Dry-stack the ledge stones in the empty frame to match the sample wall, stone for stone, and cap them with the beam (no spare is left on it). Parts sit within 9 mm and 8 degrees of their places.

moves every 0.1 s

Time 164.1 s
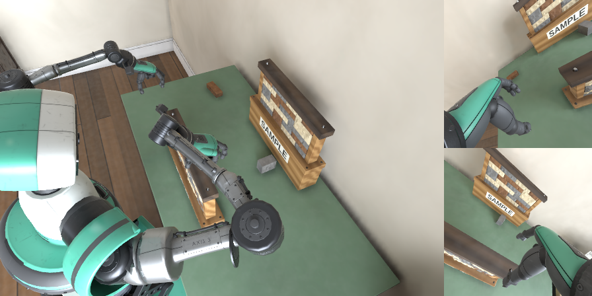C551 R490683382499600500593500537093t515492624i523597627m507602625r490541565l479539559e519637308 L430700491500600500415500448071t515496624i524410626m507410626r490460566l478461560e334659440

R519492468r500499501l500500501
R514493477r500499501e498501470
R507496488e498499484
hold
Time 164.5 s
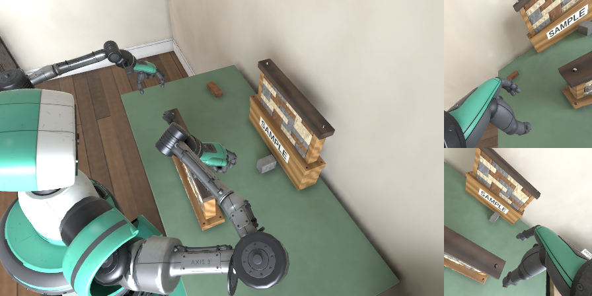C551 R495681374499600500593501537093t515492624i523597627m507602625r490540566l478539559e519639293 L430699491500600500415500448071t515496624i524410626m507410626r490460566l478461560e334658440

hold
hold
hold
hold
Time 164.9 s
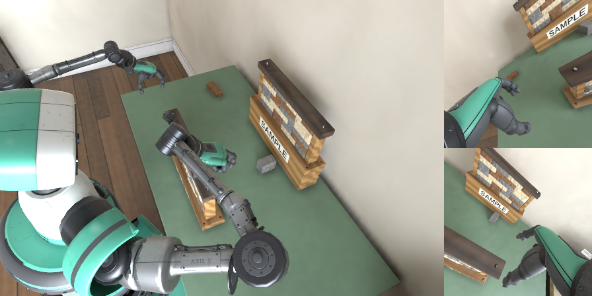C551 R495681374499600500593501537093t515492624i523597627m507602625r490540566l478539559e519639294 L430700491500600500415500448071t515496624i524410626m507410626r490460566l478461560e334658440

hold
hold
hold
hold
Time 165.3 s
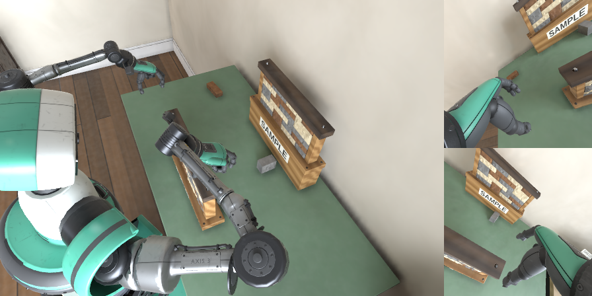C551 R495681374499600500593501537093t515492624i523597627m507602625r490540566l478539559e519639294 L430699491500600500415500448071t515496624i524410626m507410626r490460566l478461560e334658440

hold
hold
hold
hold
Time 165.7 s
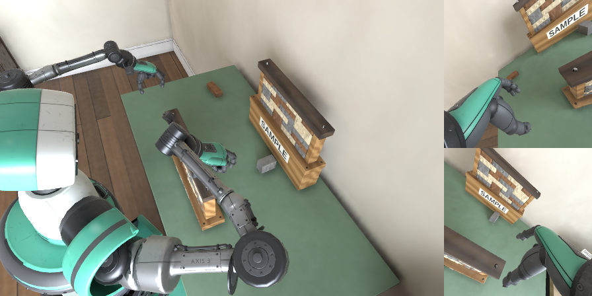C551 R495681374499600500593501537093t515492624i523597627m507602625r490540566l478539559e519639294 L430699491500600500415500448071t515496624i524410626m507410626r490460566l478461560e334658440

done
